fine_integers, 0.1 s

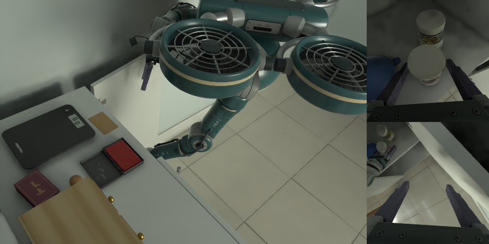R 322 -75 748, 20 23 -95, 10 -97 -21, 80. L 428 245 483, 70 15 -70, 21 -98 0, 80. Camera 208 901 1556, -5 -69 -72, -99 -5 11
32157,-7457,74805,-29005,-1187,-3052,8000,42828,24488,48282,-28045,-3032,-11809,7981

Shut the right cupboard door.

32152,-7457,74794,-29005,-1185,-3049,8000,42821,24503,48284,-28052,-3051,-11817,7981
